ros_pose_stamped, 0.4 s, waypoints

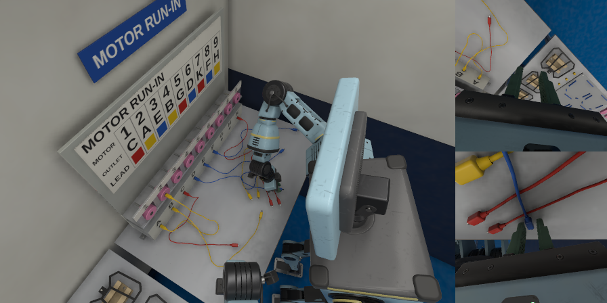R 212 -295 821, -50 -6 -87, 12 -99 0, 21. L 362 204 1144, 10 2 -100, -15 99 0, 30. Base. Camera 355 273 1910, 10 -56 -83, -99 -17 -1
right_pose: {position: {x: 0.2115, y: -0.2947, z: 0.8211}, orientation: {x: 0.964, y: 0.060, z: -0.259, w: 0.014}}
right_gripper: {position: 0.0209}
left_pose: {position: {x: 0.3620, y: 0.2037, z: 1.1439}, orientation: {x: -0.073, y: 0.996, z: 0.005, w: 0.048}}
left_gripper: {position: 0.0299}
base: {forward: 0.0000, left: 0.0000, turn_left: 0.000}

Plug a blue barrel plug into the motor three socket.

right_pose: {position: {x: 0.2118, y: -0.2951, z: 0.8200}, orientation: {x: 0.964, y: 0.060, z: -0.258, w: 0.014}}
right_gripper: {position: 0.0000}
left_pose: {position: {x: 0.3623, y: 0.2031, z: 1.1437}, orientation: {x: -0.073, y: 0.996, z: 0.004, w: 0.050}}
base: {forward: -0.0002, left: -0.0001, turn_left: 0.000}
